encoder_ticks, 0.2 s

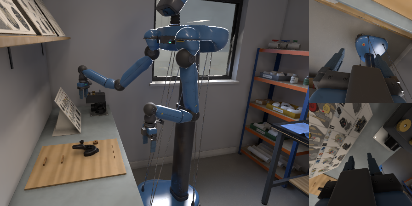R joints 34 38 78 0 -113 17, 547 -530 1068, 3 -3 -100, -78 -63 -1, 41. L joints 5 -20 131 0 -111 -5, 300 234 954, 0 0 -100, 0 -100 0, 94. Torso joints 789. Base. Camera 758 1171 1541, -44 -85 -30, -89 45 4
2433,2478,2931,2044,759,2244,41,2101,1818,3538,2047,790,1997,94,789,0,0,2048

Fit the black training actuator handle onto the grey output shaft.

2375,2459,2941,2048,759,2252,41,2102,1818,3537,2047,790,1996,94,789,0,0,2048
